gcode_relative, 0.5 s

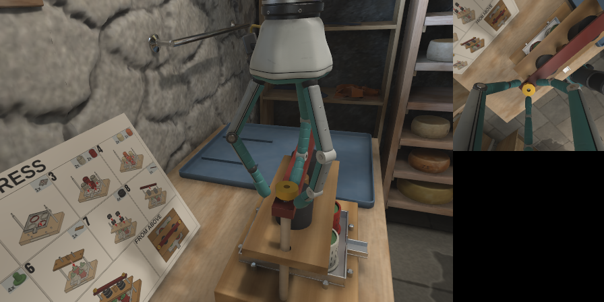R 470 290 236, 0 0 -100, -97 -25 0, 40, tips 0 -26 199, 23 13 200, -23 13 199. Base. Camera 428 622 453, 31 -85 -43, -95 -31 -6

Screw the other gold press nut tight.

G91 G1 X0.0 Y1.0 Z0.4 A0.0 B-0.3 C48.2 S10.1
M100 (thumb) 0.0 9.8 0.1
M100 (index) -10.4 -6.2 -0.1
M100 (middle) 10.0 -5.7 0.7
